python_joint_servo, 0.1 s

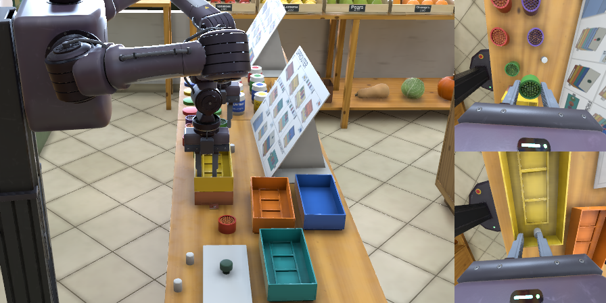R joints 102 22 -116 117 -66 1 102, 365 -57 83, 1 0 -100, 99 -15 1, 27. L joints 107 41 -117 111 -71 6 -121, 441 175 115, 1 0 -100, 99 -16 1, 42. Torso joints 769. Base. Camera 137 -1403 840, 18 87 -45, 98 -20 2
right.servo_j([1.788, 0.377, -2.019, 2.043, -1.158, 0.010, 1.773])
right.gripper.move(0.027)
left.servo_j([1.865, 0.723, -2.041, 1.937, -1.233, 0.102, -2.116])
left.gripper.move(0.042)
torso.move(0.769)
base.move(0.000, 0.000, 0.000)

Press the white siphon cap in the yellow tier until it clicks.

right.servo_j([1.830, 0.438, -1.998, 2.086, -1.185, 0.050, 1.757])
left.servo_j([1.837, 0.612, -1.987, 1.987, -1.240, 0.089, -1.953])
left.gripper.move(0.032)
torso.move(0.770)
